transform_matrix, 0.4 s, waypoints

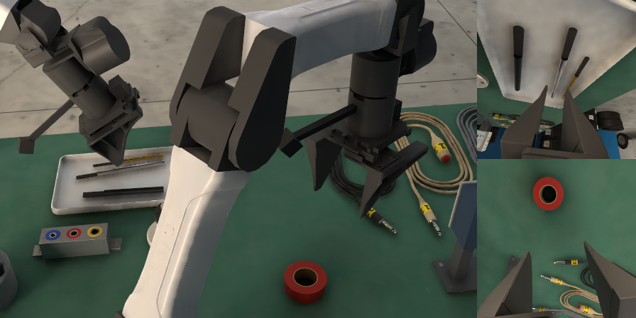R 399 -295 121, -5 -5 -100, 2 100 -5, 75. L 285 81 40, 42 -26 -87, 51 86 -1, 26. Camera -103 -647 664, 53 58 -62, 73 -69 -2
right matrix: -0.999 0.022 -0.047 0.399 0.025 0.999 -0.046 -0.295 0.046 -0.047 -0.998 0.121; gripper: 0.075
left matrix: -0.751 0.511 0.417 0.285 0.443 0.859 -0.255 0.081 -0.489 -0.007 -0.872 0.040; gripper: 0.026

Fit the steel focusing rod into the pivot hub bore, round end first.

right matrix: -0.999 0.022 -0.047 0.399 0.024 0.999 -0.046 -0.295 0.046 -0.047 -0.998 0.121
left matrix: -0.757 0.508 0.411 0.288 0.445 0.861 -0.244 0.080 -0.478 -0.002 -0.878 0.022
